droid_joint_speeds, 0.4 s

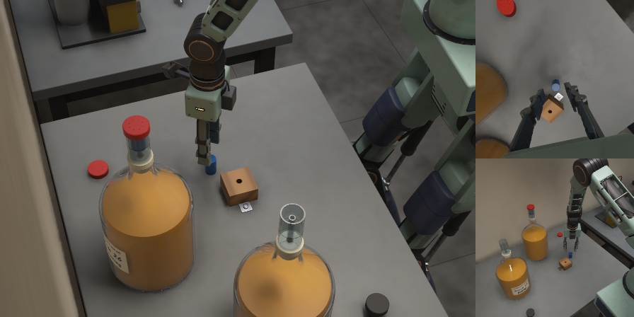R joints -11 54 -17 104 33 27 1, 510 -22 83, 1 1 -100, -51 -86 -1, 49. Torso joints 400. Base. Camera 735 969 1286, -17 -61 -77, -97 26 1

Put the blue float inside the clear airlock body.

[0.07, 0.14, 0.09, -0.04, 0.04, -0.13, -0.05, 0.64, 0.000, 0.000, 0.000, 0.000]
